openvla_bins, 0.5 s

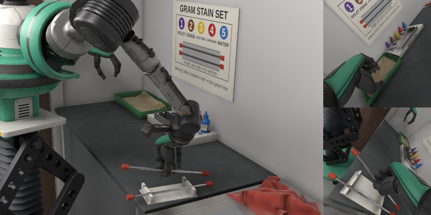R 9 178 1142, -1 95 32, -40 -30 87, 0, tips 15 43 123, 20 53 124, 4 51 124, -13 50 121, -28 50 110. L -216 -135 1740, 23 93 29, -97 22 6, 34, tips 15 -23 124, 21 -72 125, 4 -72 125, -13 -72 122, -27 -74 109. Base. Camera 1422, 1 -95 -31

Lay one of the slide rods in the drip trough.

128 124 127 128 128 128 0 129 128 128 128 129 129 128 128 128 128 128 128 128 128 128 128 128 128 128 128 128 90 128 128 128 128 128 128 128 128 128 128 128 128 128 128 128 128 128 128
